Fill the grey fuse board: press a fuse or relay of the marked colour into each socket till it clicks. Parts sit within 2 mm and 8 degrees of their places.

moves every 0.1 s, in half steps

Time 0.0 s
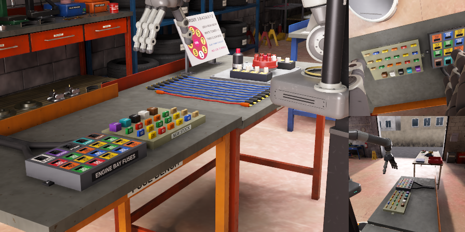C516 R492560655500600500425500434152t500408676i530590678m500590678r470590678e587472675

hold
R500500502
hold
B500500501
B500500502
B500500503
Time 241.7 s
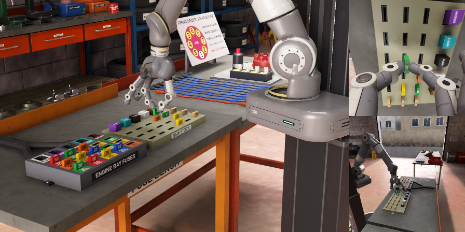C516 R481618679492600506417490555004t500485675i530601674m500512677r470601675e535479624

R443500410498500498500
R443500410i500496502
R443500410
R445500409
R445500409
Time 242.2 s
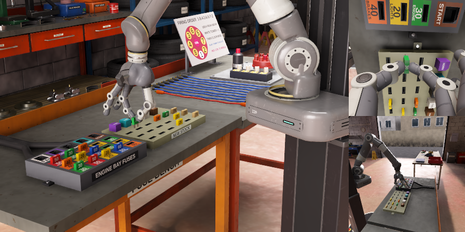C516 R465618653493600505417491555004t500485675i530594676m500512677r470603674e531480613

R443500410
R443500410498498498500
R446500413
R451502421
R464512441
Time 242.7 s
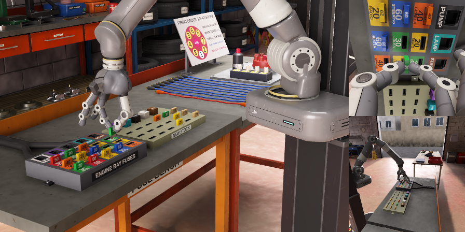C516 R450618629494600504416493554004t500485675i530594677m500512677r470603673e525484602

R476522461
R489522482
R497514496
R502506502
R500502502
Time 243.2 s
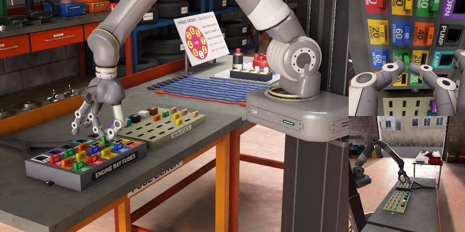C516 R447622624494600504416493554004t500485675i530594677m500512677r470603673e521487600

hold
R500500500
Rt500515494i500503499m500480491r500506496
R500504500t500525487i500505497m500464479r500508495
R500508500t500534479i500504498m500452466r500507495
R502510498t500534479i500500499m500451465r500505497
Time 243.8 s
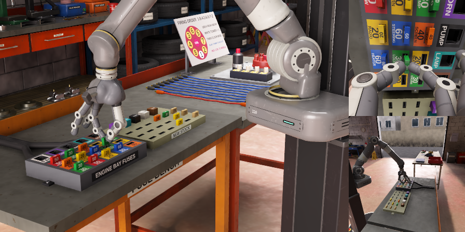C516 R447624624494600504416493554002t500486675i530598675m500512677r470608671e520487600

R504510497i500498501r500501499
R504510497r500497502
R504514497i500498501r500497502
R504518497r500497502
R504520497
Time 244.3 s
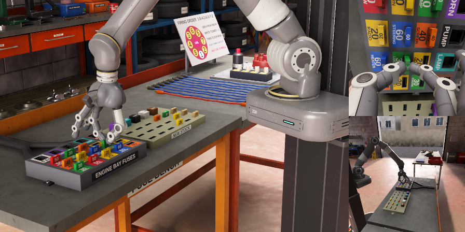C516 R447625624493600504416492554001t500487674i530595676m500512677r470606671e520488600

R506524497
R506528497
hold
hold
hold
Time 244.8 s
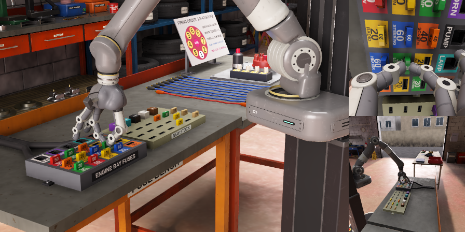C516 R448627623493600504416492554001t500488674i530595676m500512676r470606672e519488600

R502514500t500525487m500460477
R502510500t500509496m500485494
R502508500t500499500m500500501
R502506500t500498500m500501500
R500502500t500497500m500502500
